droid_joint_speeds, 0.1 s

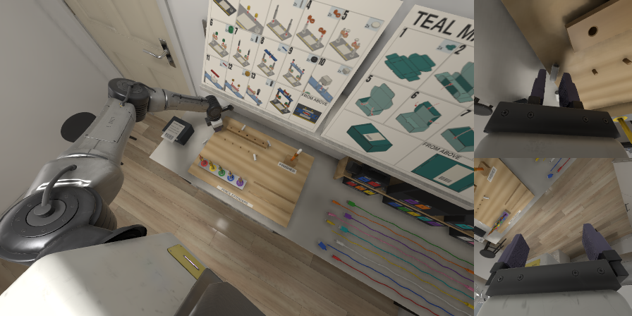R joints 114 73 -72 130 -55 115 -90, 300 -330 596, 0 0 -100, -39 -92 0, 94. L joints 64 50 -104 72 83 -53 -2, 519 412 54, 0 0 -100, -47 -88 0, 25. Torso joints 550. Base. Head 37 69. Camera 205 34 813, 29 22 -93, 60 -80 0

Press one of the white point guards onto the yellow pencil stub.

[0.00, 0.00, 0.00, 0.00, 0.00, 0.00, 0.00, 0.00, 0.00, 0.00, 0.00, 0.00, 0.00, 0.00, 0.00, 0.73, 0.000, 0.000, 0.000, 0.00, 0.00, 0.00]
